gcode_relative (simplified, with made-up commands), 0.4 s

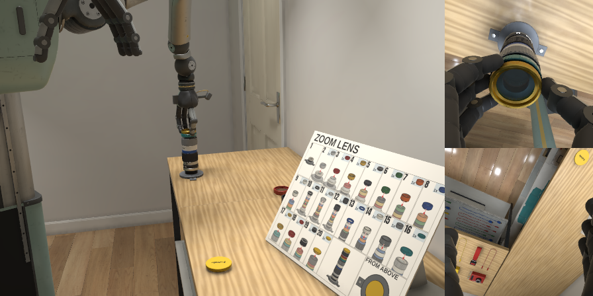R 515 45 1348, 0 0 -100, 0 100 0, 126, tips 0 -75 145, 23 74 147, 0 74 147, -23 74 147. L -127 682 1025, -1 0 -100, 96 -28 -1, 47, tips 0 30 144, 23 -24 145, 0 -35 147, -23 -27 145. Base. Camera 1231 -270 1363, -75 61 -24, 64 77 -5

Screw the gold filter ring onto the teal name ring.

T2 G91 G1 X-0.4 Y-1.0 Z-1.2 A0.0 B0.0 C0.0 S31.7
